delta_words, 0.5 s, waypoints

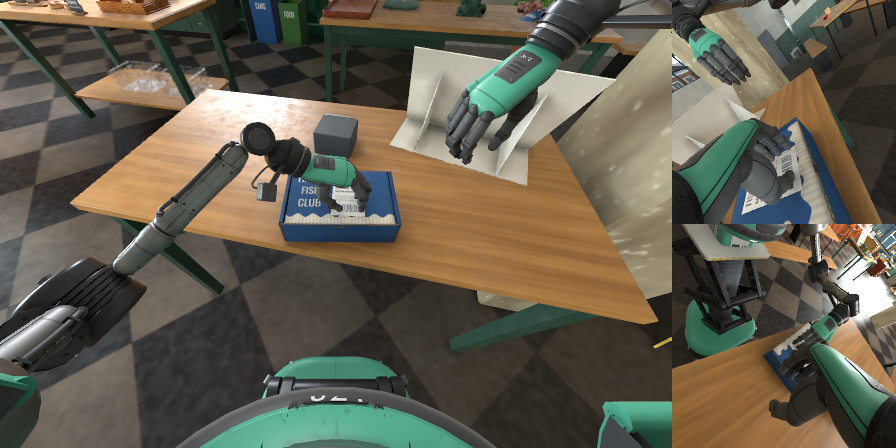R 249 238 330, 16 99 6, -93 17 -32, 40, tips 15 19 124, 21 75 126, 4 75 126, -13 75 122, -28 77 109. L 25 375 316, 28 96 1, -96 28 -3, 32, tips 13 -27 121, 24 -74 127, 3 -74 126, -12 -69 122, -28 -74 109. Base. Head 0 46. Camera 1265, 0 81 58, 100 0 0

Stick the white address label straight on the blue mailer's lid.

R away 1 ccw 1 close 1t500499500i500500500m499501500l500500500 L left 1 down 4 tipaway 0 open 20t504520504i499499499m501500499r499495500l500498500 B500500500
